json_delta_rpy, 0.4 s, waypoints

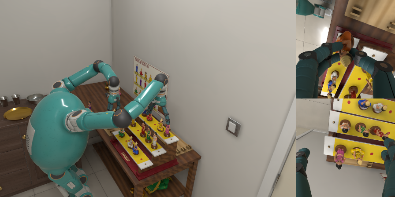R 441 -443 1204, 1 1 -100, -24 97 0, 126, tips 0 -75 145, 12 75 146, -12 74 146. L 322 -96 1083, 1 0 -100, 96 26 1, 9, tips 0 13 145, 12 -12 147, -12 -15 146. Base. Camera -253 -1368 1907, 49 74 -45, 85 -53 5

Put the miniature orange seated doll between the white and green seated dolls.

{"right": {"position": {"x": -0.4, "y": 0.3, "z": 0.3}, "thumb": {"thumb_x": 0.0, "thumb_y": -0.8, "thumb_z": -0.5}, "index": {"index_x": 0.0, "index_y": -0.1, "index_z": 0.1}, "middle": {"middle_x": 0.0, "middle_y": -0.1, "middle_z": 0.1}}, "left": {"position": {"x": -0.1, "y": 0.5, "z": 0.0}, "grip": 0.00, "thumb": {"thumb_x": 0.0, "thumb_y": -10.0, "thumb_z": -4.3}, "index": {"index_x": 0.0, "index_y": 8.7, "index_z": -3.1}, "middle": {"middle_x": 0.0, "middle_y": 7.3, "middle_z": -2.6}}, "base": {"forward": -31.7, "left": -65.3, "turn_left": -0.1}}
